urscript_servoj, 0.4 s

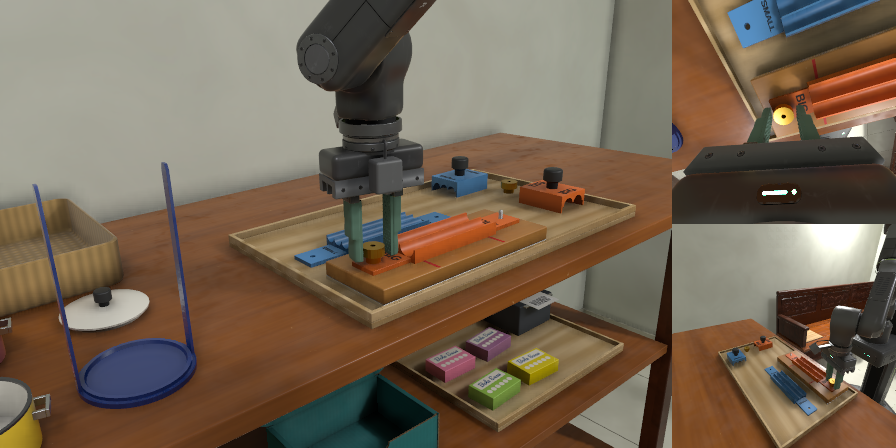R joints -27 45 88 0 47 -146, 533 166 59, 0 0 -100, -14 -99 0, 35. Torso joints 444. Camera -15 535 322, 81 -47 -33, -52 -86 -4
servoj([-0.4659, 0.7800, 1.5401, 0.0024, 0.8219, -2.5416])
rq_move(174)
set_torso([0.444])

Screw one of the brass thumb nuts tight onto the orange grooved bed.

servoj([-0.4677, 0.7793, 1.5418, -0.0032, 0.8184, -2.9267])
rq_move(255)
